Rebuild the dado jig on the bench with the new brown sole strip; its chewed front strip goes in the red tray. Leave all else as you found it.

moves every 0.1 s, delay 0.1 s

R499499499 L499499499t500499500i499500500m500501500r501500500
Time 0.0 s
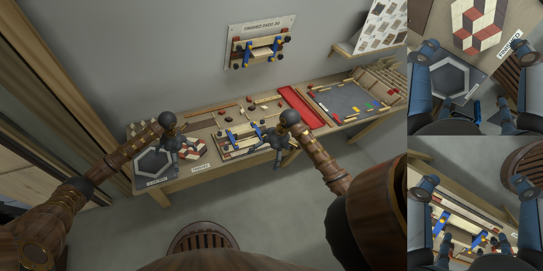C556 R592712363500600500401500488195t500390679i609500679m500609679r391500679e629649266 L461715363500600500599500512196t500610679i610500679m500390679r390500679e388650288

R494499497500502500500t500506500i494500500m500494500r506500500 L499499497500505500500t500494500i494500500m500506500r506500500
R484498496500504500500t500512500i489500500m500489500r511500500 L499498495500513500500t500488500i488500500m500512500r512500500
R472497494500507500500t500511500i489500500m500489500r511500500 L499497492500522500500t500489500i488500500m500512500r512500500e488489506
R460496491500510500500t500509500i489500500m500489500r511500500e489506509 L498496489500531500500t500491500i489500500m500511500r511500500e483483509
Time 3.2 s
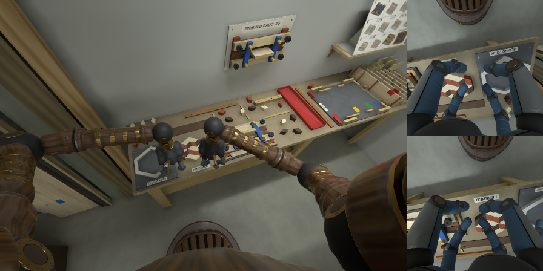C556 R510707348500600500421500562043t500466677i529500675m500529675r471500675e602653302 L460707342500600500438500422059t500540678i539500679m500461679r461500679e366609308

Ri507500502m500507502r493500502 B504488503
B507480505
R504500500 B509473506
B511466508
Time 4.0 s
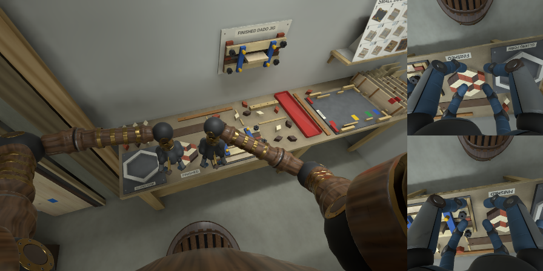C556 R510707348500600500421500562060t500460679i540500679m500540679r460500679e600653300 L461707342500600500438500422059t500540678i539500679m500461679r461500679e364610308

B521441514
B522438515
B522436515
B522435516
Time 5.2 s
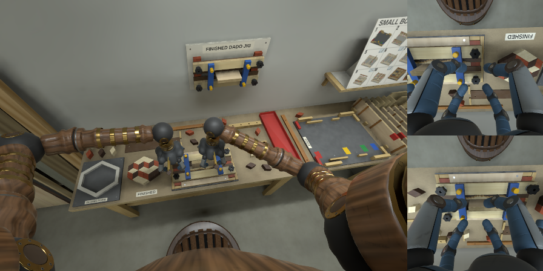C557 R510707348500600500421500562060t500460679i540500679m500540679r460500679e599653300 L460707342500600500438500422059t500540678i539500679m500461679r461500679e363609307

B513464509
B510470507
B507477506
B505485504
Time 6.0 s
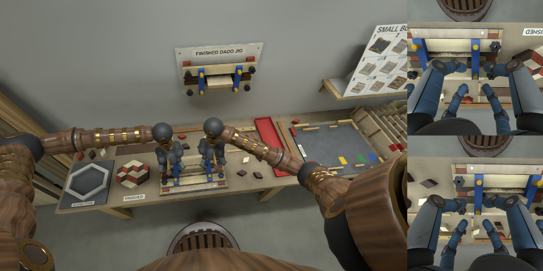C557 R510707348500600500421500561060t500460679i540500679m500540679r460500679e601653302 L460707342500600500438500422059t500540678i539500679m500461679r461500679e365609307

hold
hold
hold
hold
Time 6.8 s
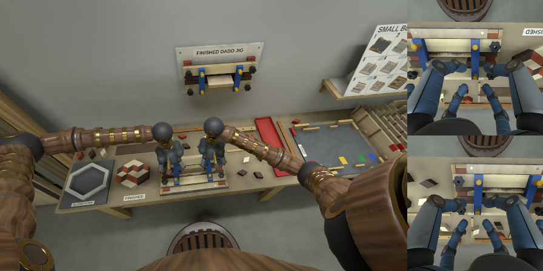C556 R510706348500600500421500562060t500460679i540500679m500540679r460500679e602652302 L460706342500600500438500422059t500540678i539500679m500461679r461500679e366608308

Re498509505 Le499505502
Re498511506 Le499507502
Re498512507 Le498508503
Re498513507 Le498508503
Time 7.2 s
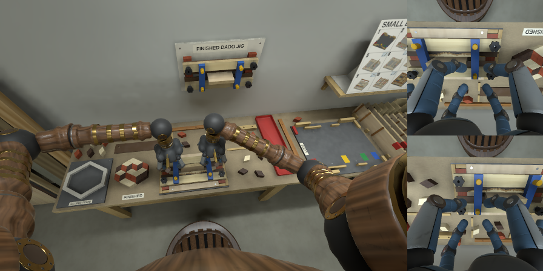C556 R510700348500600500421500562060t500460679i540500679m500540679r460500679e602651303 L460700342500600500438500422059t500540678i539500679m500461679r461500679e365606308

Re498514508 Le498509503
Re497515508 Le498510503
Re497515509 Le498510503
Re497515509 Le499510503
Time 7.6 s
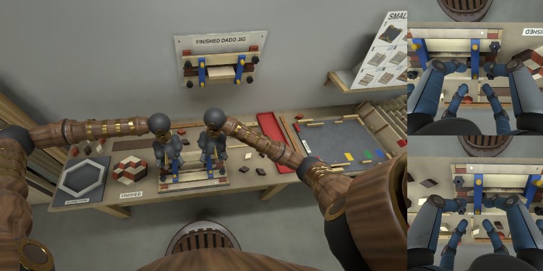C556 R510692348500600500421500562060t500460679i540500679m500540679r460500679e601649306 L460692342500600500438500422059t500540678i539500679m500461679r461500679e363602309

Re497515509 Le499510503
Re496515509 Le499510503
Re498512512 Le499510503
Re502506517 Le499510503
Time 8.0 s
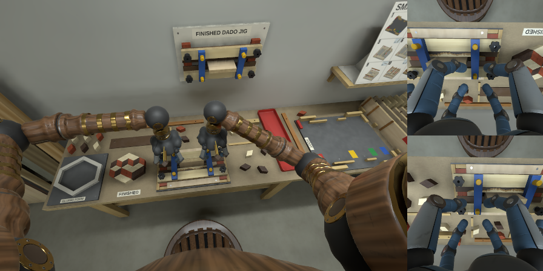C556 R510683348500600500421500562060t500460679i540500679m500540679r460500679e600648309 L460683342500600500438500422059t500540678i539500679m500461679r461500679e362597310

Re505502520 Le499510503
Re505501520 Le499511503
Re504502518 Le499511503
Re503502517 Le499510503
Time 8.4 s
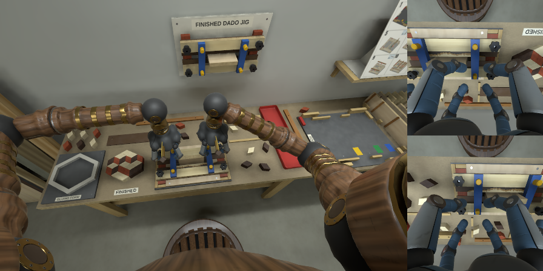C557 R510674348500600500421500562060t500460679i540500679m500540679r460500679e602641317 L460674342500600500438500422059t500540678i539500679m500461679r461500679e361593311

Re503503516 Le500509503
Re502504515 Le500510503
R500500499e501504513 Le500510503
Re501503511 Le500508502
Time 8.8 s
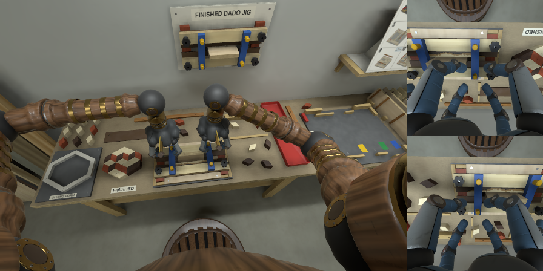C557 R510665348500600500421500562060t500460679i540500679m500540679r460500679e603633323 L460665342500600500438500422059t500540678i539500679m500461679r461500679e361588312

Re501501508 Le500506502
Re501501506 L500501499e501505502
Le500504501
R500501499
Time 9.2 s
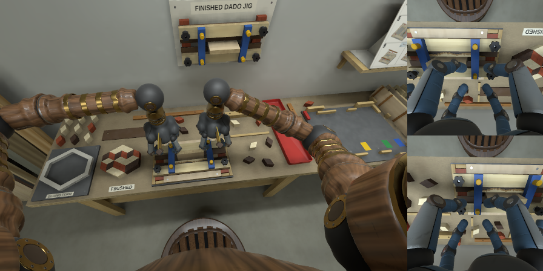C557 R510660348500600500421500562060t500460679i540500679m500540679r460500679e604629327 L460661342500600500438500422059t500540678i539500679m500461679r461500679e361586313

hold
hold
hold
R499509498e506493503 L501509499
R497520497e511487505 L501521499
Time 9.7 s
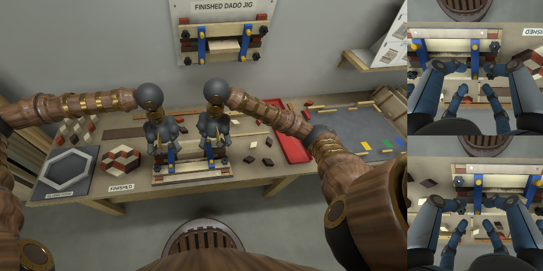C557 R510660348500600500421500562060t500460679i540500679m500540679r460500679e604629328 L460660342500600500438500422059t500540678i539500679m500461679r461500679e360586313

R496533497500501500500e514480508 L501533498
R495541497e514475510 L501541498500501500500
R497541498e511474511 L500541499
R499535498501501501500e507485505 L500535499
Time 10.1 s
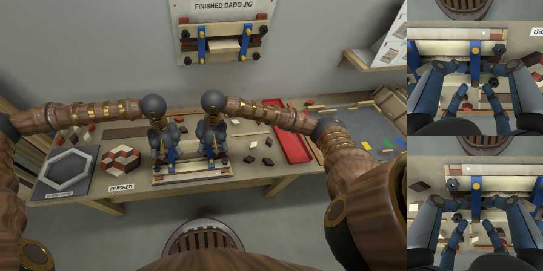C557 R508673347501600500422501562060t500460679i540500679m500540679r460500679e609621331 L460673342500600499437500422059t500540678i539500679m500461679r461500679e362593312

R500526499e504499498 L500526498
R501518499500500501500 L501517498
R501509499 L500508499
L500502500
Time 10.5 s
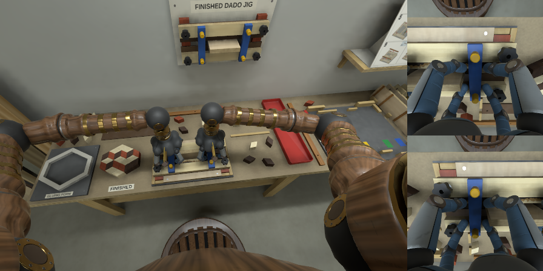C557 R508686347500600500422500563060t500460679i540500679m500540679r460500679e610618332 L461686342500600500437500422059t500540678i539500679m500461679r461500679e363599310

R500500499 L500500499
hold
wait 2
Rt500506500i494500500m500494500r505500500 Lt500495500i494500500m500506500r506500500
Rt500511500i489500500m500489500r511500500 Lt500490500i489500500m500511500r511500500
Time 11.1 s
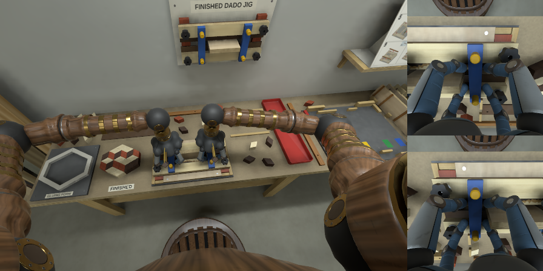C557 R508687347500600500422500563059t500460679i540500679m500540679r461500679e611619331 L460687342500600500437500422059t500540678i539500679m500461679r461500679e363600310

Rt500512500i488500500m500488500r512500500 Lt500489500i488500500m500512500r512500500
Rt500503499i498500499m500498499r502500499 Li493500500m500507500r507500500
Rt500504497i493499496m499493496r506501496 Lt500498498i494501496m499506496r506499496
Rt500509494i485498491m499485491r513501492 Lt500493495i486502492m499514492r514499492
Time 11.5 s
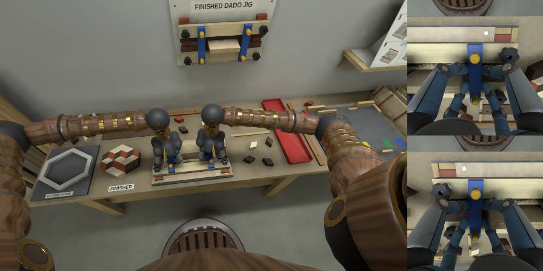C557 R508687347500600500422500563045t500468679i533501680m501533680r468499679e611619331 L460686342500600500437500422044t500532680i532499680m501468680r468501680e363600310

Rt500512493i481498490m499481490r518501491 Lt500489493i481502489m498519489r519498489
Rt500511494m498483492r516502492 Li483502491m498517491r517497491
R500495499i484496493m496486494 L500494499i484504492m496514493
R500488499i485495493r513505494 L500486499i485505493r515495493
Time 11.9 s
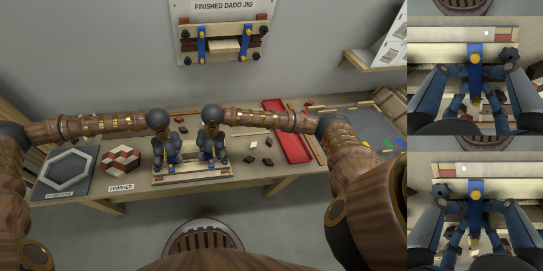C557 R508687347500600500422500563039t500470677i530503677m503529677r471497676e611619331 L460686342500600500437500422040t500531677i529497677m503472677r471503677e363600310

R500479499i485494493 L499476498500501500500i486506493m495514493
R500471499m495486493 L497465496500504500500i486507493
R496470507500499500500 L488468491500512500500e487475496
R491478522500497500500i485492493m494486493r513506494 L475482483500524500500i485508493m494514493r515494493e477473485
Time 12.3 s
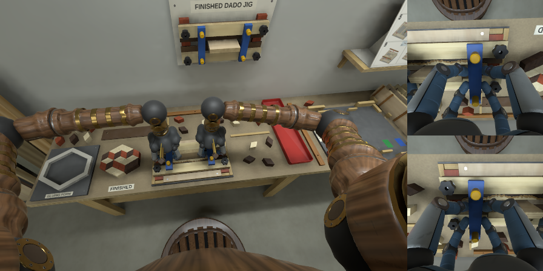C557 R507677347500600500422500563039t500470677i530503677m503529677r471498676e610616333 L459675341500600500433500425040t500531677i529497677m503472677r471503677e361595310

R485487534500495500500 L466494478500531500500e473476476
R482495539500494500500 L463499476500534500500e472477471
R482499541500493500500i485491493r513507494 L464500476500534500500i486509493m493513494r514493493e474476470
R483501541500493500500 L465501475499534500500e475475469
